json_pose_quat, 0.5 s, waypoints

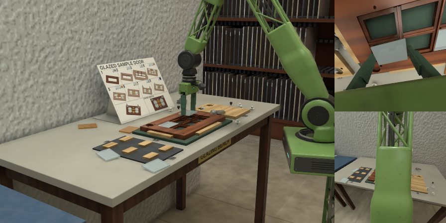R 616 -138 45, 1 1 -100, 35 94 1, 82. Base. Camera 364 1616 497, 19 -95 -25, -98 -20 0
{"arm": {"position": [0.616, -0.138, 0.045], "rotation": [0.003, 0.177, 0.984, 0.004], "gripper": 0.082}, "base": [0.000, 0.000, 0.000]}

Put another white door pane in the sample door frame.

{"arm": {"position": [0.611, -0.147, 0.037], "rotation": [0.000, 0.204, 0.979, 0.001], "gripper": 0.076}}
